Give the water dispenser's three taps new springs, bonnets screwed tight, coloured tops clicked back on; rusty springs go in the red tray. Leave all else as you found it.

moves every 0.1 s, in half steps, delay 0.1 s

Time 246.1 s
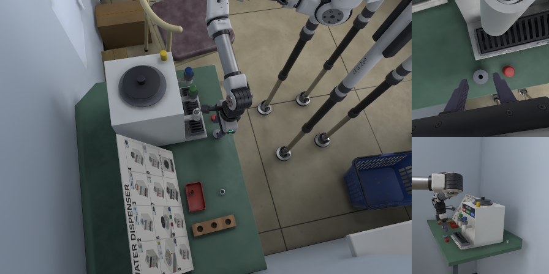C570 R522769356480598496479500598048e515681441

R502510500
hold
hold
R500516500
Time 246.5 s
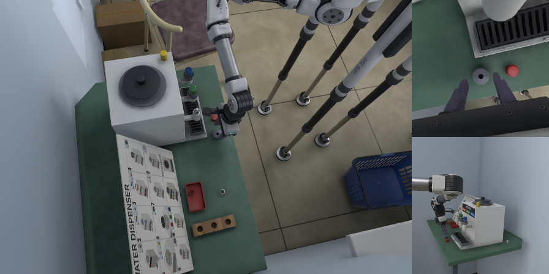C570 R523771356480598496479500598048e515682441

R498532500
R498540500
R500536500
R500524500
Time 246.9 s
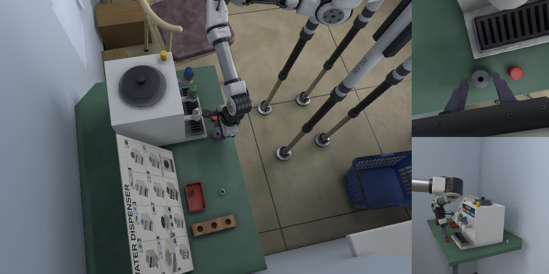C570 R522776355480598496479500598048e515685440

R500512498
hold
hold
R500500500500500500478
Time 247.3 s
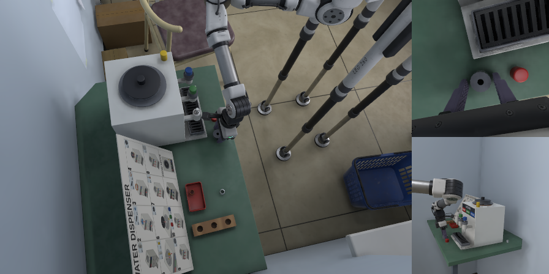C570 R523780355480598496479500598048e515687439

hold
hold
hold
hold
hold
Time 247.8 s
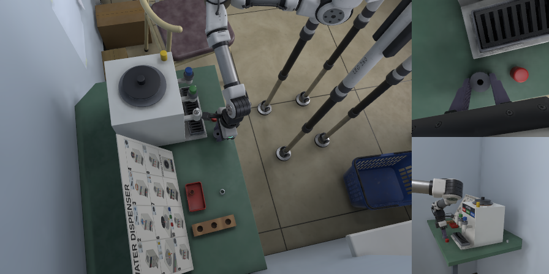C570 R523780355480598496479500598035e515687439

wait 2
R500478502
R500454502
R498426502
R495410506500500500500
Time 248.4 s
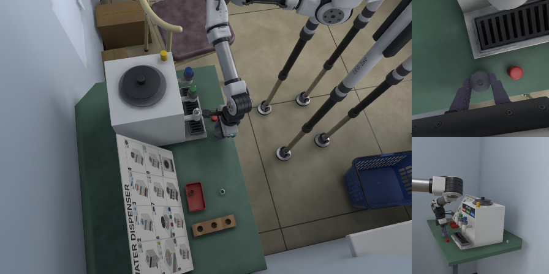C570 R523773356480598496479500598035e515684440

R493398509e507446529
R493394511
R490394513
R486396513
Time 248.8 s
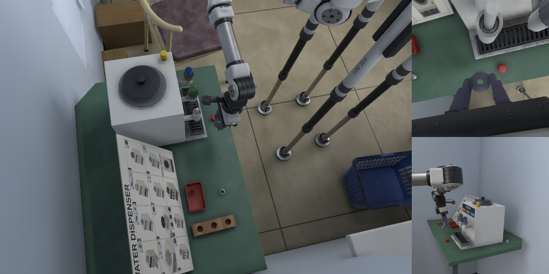C570 R521752357480598495479500598035e517673446

R475400511
R461406510
R439428507
R425452503
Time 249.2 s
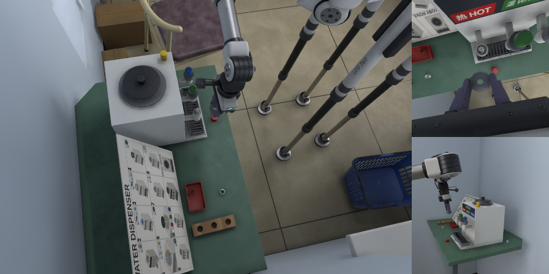C570 R513729360480598496479500598035e521659453

R431476502
R450492500
R474500499
R490500499
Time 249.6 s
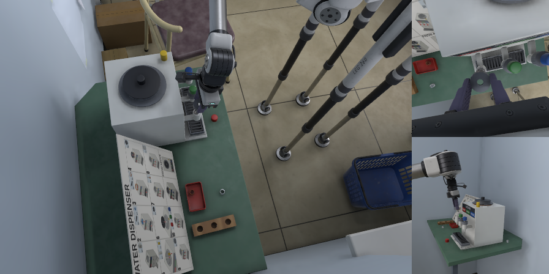C570 R502726360480598496479500598035e521659453

hold
hold
R500512500
R500526500
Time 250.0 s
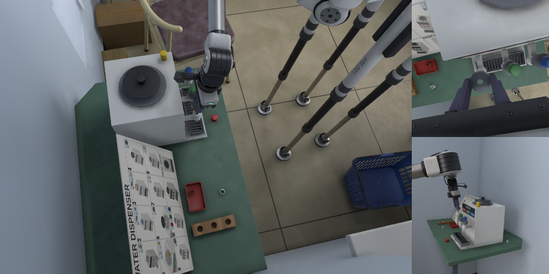C570 R501727360479598496479500598035e521660453

R500534500
R502534500
R502532500
R500532500
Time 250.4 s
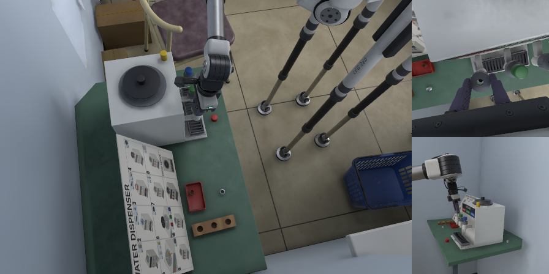C570 R502734360479598496479500598035e520663452

R500532500
R500530500
R500520500
R500510500500500500511
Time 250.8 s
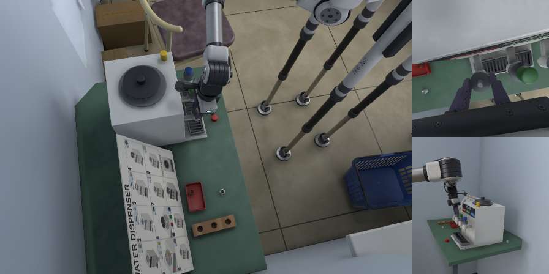C570 R502740360480598496479500598035e519665452

hold
hold
hold
hold
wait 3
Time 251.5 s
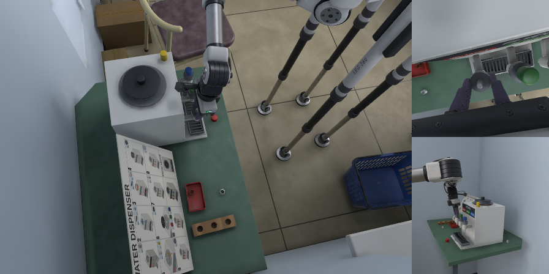C570 R502740360480598496479500598039e519666452

R500500500
hold
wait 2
R498498500500494500500
R498498500506466501500
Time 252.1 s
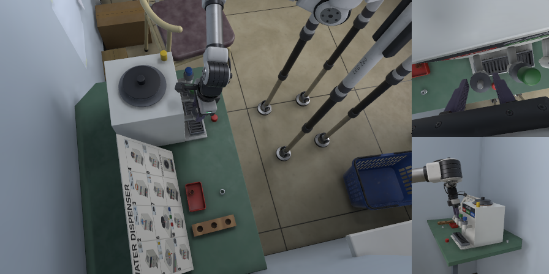C570 R501740360480598495478500598046e519666452

R500498500514436502500
R500500500518422504500
R500500500518418504500
R500500500516418502500
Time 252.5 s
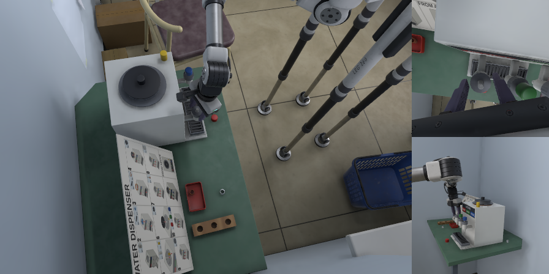C570 R501740360480598496433489573046e519664452

R500500500516424502500
R500500500510452501500
R500500498504482500500
R500500500
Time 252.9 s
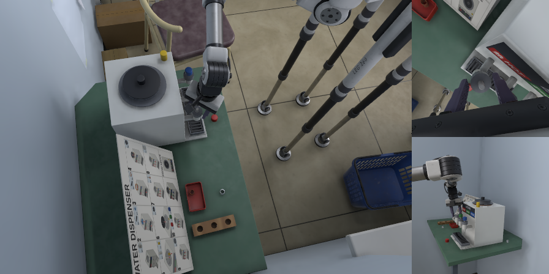C570 R501740360480598496411484543046e519664451

R500500500500500500483
hold
hold
hold
hold
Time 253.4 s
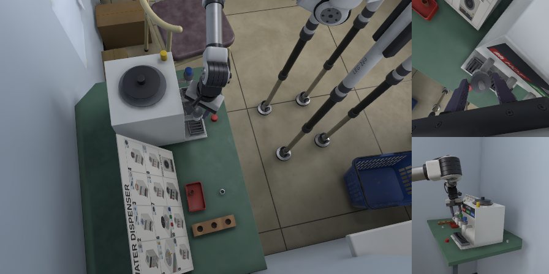C570 R501740360480598496411484543037e519664451

hold
R500500500498508500500
R500500500490546499500e498508504
R500500500482586498490
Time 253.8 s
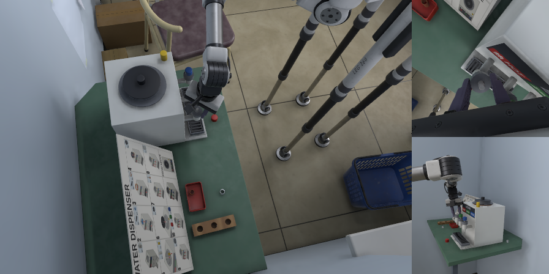C570 R501740360480598496412484545036e519664451

R500500500478606496500
R500502500476610495500
R502502500476612495500
R502502500476612495500
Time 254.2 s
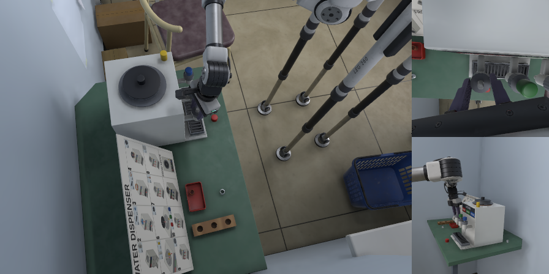C570 R501740360480598496462496592035e519665452

R502500498476612495500e498520504
R502500498472612495500
R500498498472612497500
R500498498472612499500
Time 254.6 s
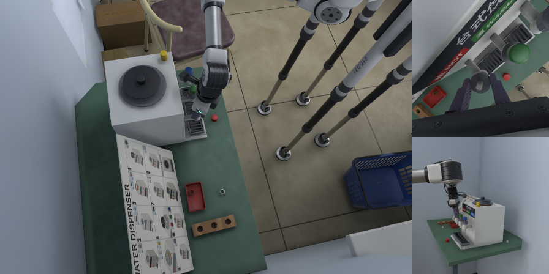C570 R501740360480598498551512585036e518669452

R500500498472612499500
R500500498472610499500
R500500496474610499500
R498500496476612499500
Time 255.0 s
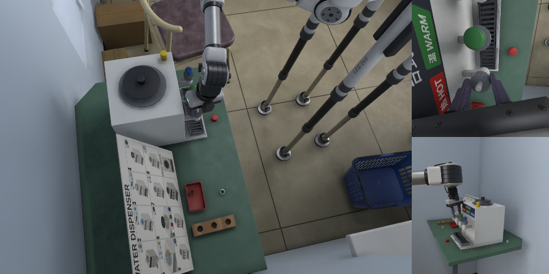C570 R501740360481598496596519519036e518672453

R498500496476612499500e499520506
R498500498476612499500
R498500498476612499500
R498500498476612497500
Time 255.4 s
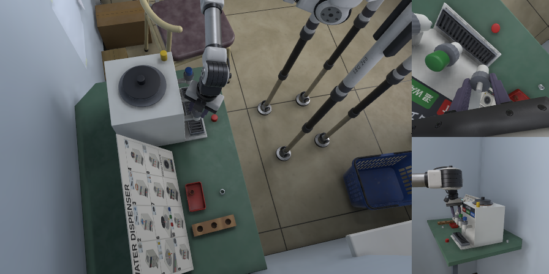C570 R502740360481598496584515449036e518675453

R498500498476612497500e500524502
R498502498476612497500
R498502498476610495500
R498502498476610495500
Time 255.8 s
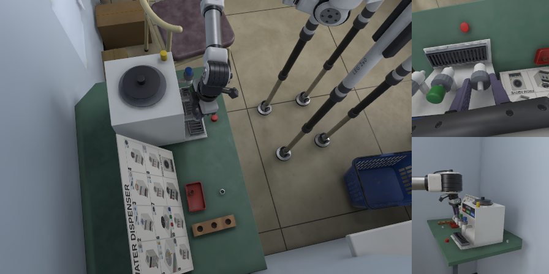C570 R501740360479598496520501402035e518679453

R498502498474612497500
R498500498474606497511e503536506
R498500498482566498500
R498502498490526501500
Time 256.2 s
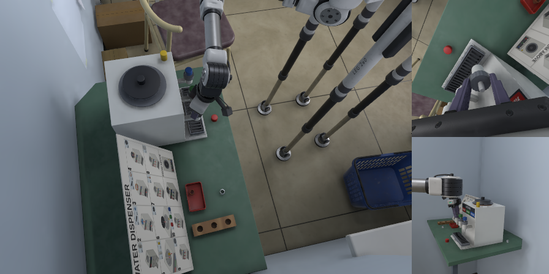C570 R501740360481598498438486422036e518685452

hold
R500500500500492502500
R500498500508454503500
R502500500518412504500
